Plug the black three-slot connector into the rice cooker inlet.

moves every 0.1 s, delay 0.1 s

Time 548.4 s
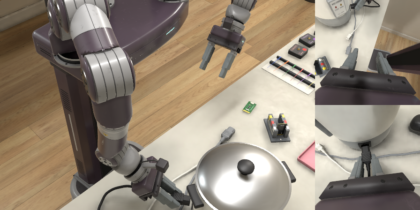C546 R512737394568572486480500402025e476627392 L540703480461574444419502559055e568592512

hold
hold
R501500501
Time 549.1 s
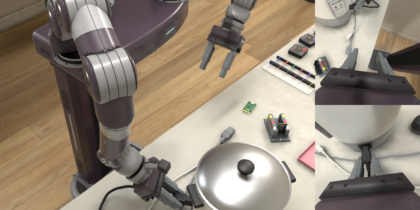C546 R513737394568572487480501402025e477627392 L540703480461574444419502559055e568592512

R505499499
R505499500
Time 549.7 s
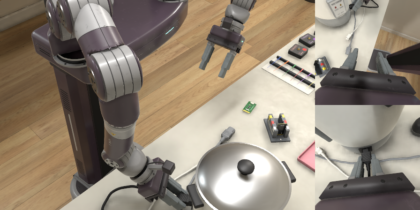C546 R516737394568572487479501402025e479627393 L540703480462574444419502559055e568592512

R509499499
R510499498
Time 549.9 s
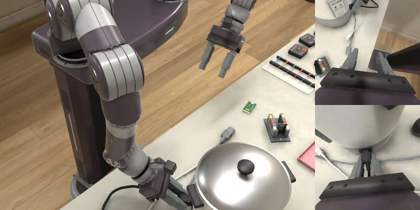C546 R516737394568572486479501402025e480627394 L540703480462574444419502559055e568592511

R512499498
R514499497 L502500501
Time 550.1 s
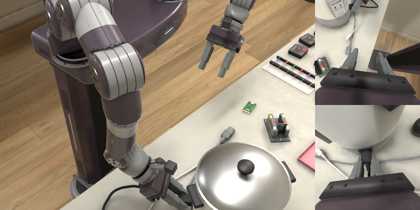C546 R517737394567573486479501402025e481627394 L539702480462574444419502559055e568592511

R515499497
R513499497
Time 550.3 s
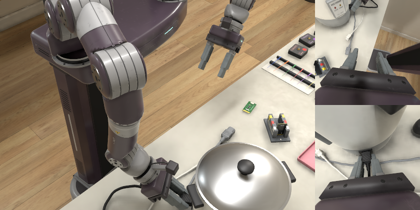C546 R518737393567573486479501402025e482626395 L539702480462574444419502559055e568592512

hold
R510499498
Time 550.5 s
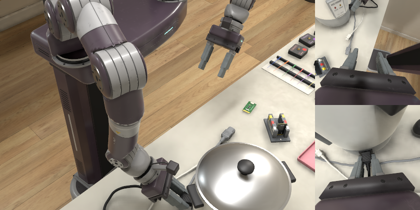C546 R518737393567573487479501402025e482626395 L539702480462574444419502559055e568592512

R508499498
R506499499
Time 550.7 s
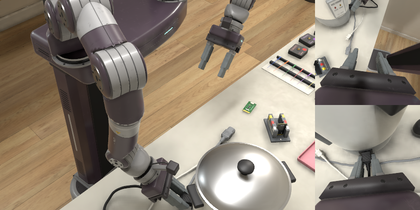C546 R518737393567573487479501402025e482626395 L539702480462574444419502559055e569592512

R503499500
R501499500
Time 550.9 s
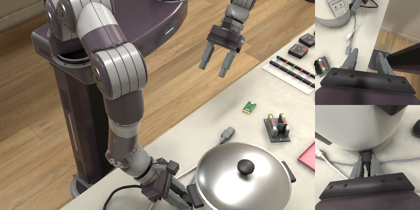C546 R518737393567573487479501402025e482626394 L540703480462574444419502559055e569592512

R499499501
R497499501
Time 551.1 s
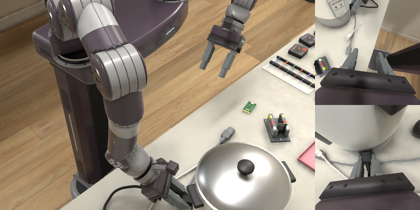C546 R518737393568572487480501402025e481627394 L540703480462574444419502559055e569592512

hold
hold
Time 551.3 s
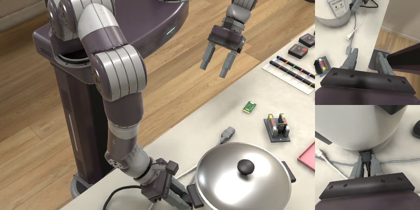C546 R518737393568572487480501402025e481627394 L541703480461574444419502559055e569592512

R499499501
hold
hold
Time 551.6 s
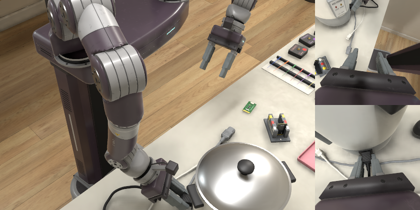C546 R518737393568572487480501402025e481627394 L540703480461574444419502559055e569592512

hold
hold
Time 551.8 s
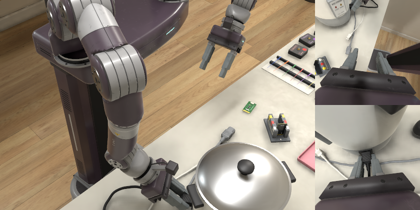C546 R518737393568572487480501402025e481627394 L540703480461574444419502559055e569592512

R499499501
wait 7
R499499501500500500535
hold
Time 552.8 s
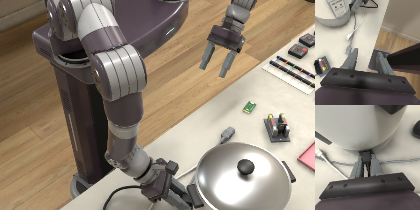C546 R518737393568572487480501402025e481627394 L540703480461574444419502559055e568592512

R500499500
R500499500
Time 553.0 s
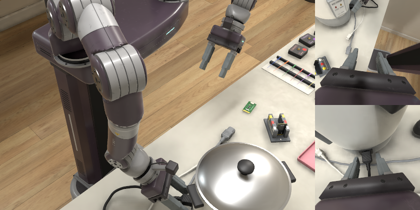C546 R517737394568572487480501402060e481627394 L540703480461574444419502559055e568592512

hold
R497498501
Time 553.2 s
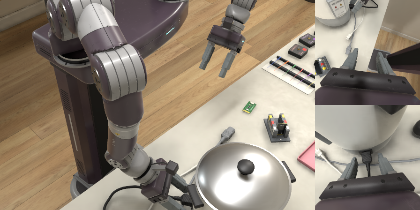C546 R518737393568572487480501402060e481627394 L540703480461574444419502559055e568592512

R495497502
R491492502
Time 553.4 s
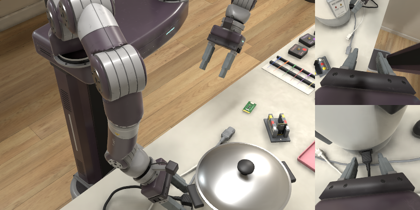C546 R517737393568572487480501402060e480627394 L540703480461574444419502559055e568592512

R488485503
R484477504
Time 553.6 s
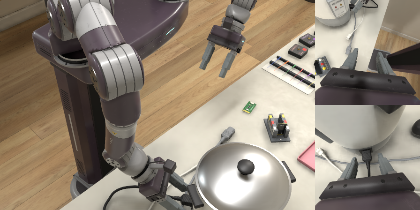C546 R516735394568572487480501402060e479625393 L540703480461574444419502559055e568592512

R480472505
R478467505
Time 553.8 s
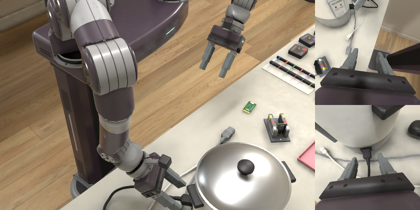C546 R512731394568572486480501402060e476621393 L540703480461574444419502559055e569592512

R477464505
R479466505
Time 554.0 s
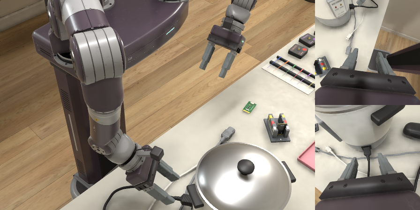C546 R508724395568572486479501402060e471614393 L540703480461574444419502559055e569592512

R482470504
R487477503
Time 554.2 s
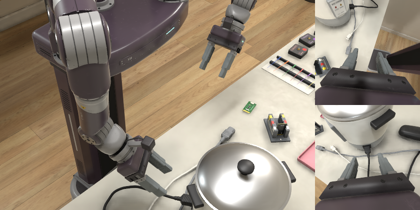C546 R503717396568572486479501402060e465607395 L540703480461574444419502559055e569592512

R490483503
R495490502
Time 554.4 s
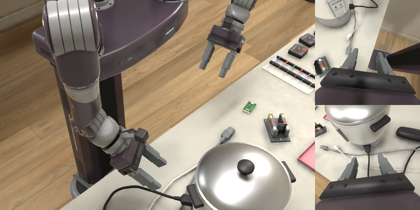C546 R500712397568572486479501402060e462602396 L540703480461574444419502559055e569592512

hold
hold
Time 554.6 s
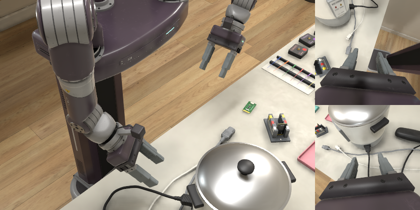C546 R499709397568572486480501402060e460599397 L540703480461574444419502559055e569592512

hold
R499499501
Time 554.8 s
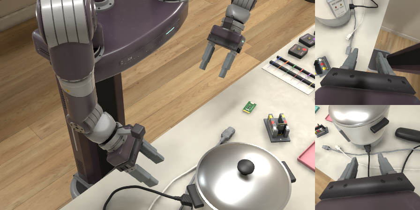C546 R499709397568572487480501402060e460599397 L540703480461574444419502559055e569592512

hold
hold
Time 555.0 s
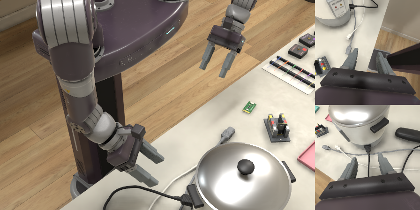C546 R499709397568572487480501402060e460599397 L540703480461574444419502559055e569592512

hold
hold
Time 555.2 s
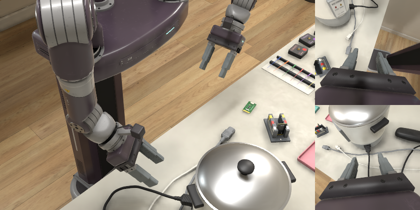C546 R499709397568572487480501402060e460599397 L540703480461574444419502559055e568592512

hold
hold
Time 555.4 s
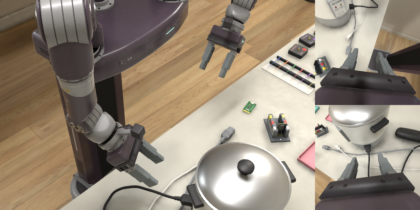C546 R499709397568572487480501402060e460599397 L540703480461574444419502559055e568592512

done
